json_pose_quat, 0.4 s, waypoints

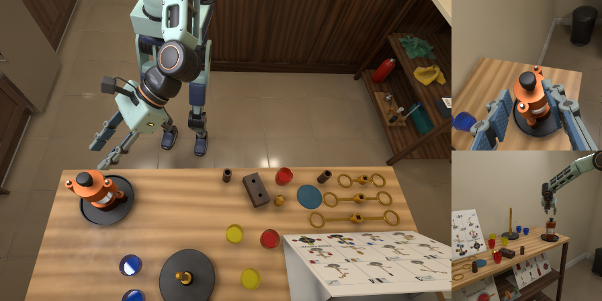R 680 69 247, 51 -57 -64, -74 -67 0, 46. Camera 900 365 774, -48 -3 -88, -18 98 7
{"arm": {"position": [0.680, 0.069, 0.247], "rotation": [0.175, 0.827, -0.368, 0.388], "gripper": 0.046}}

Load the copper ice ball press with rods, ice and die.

{"arm": {"position": [0.665, 0.089, 0.272], "rotation": [0.176, 0.826, -0.370, 0.386]}}
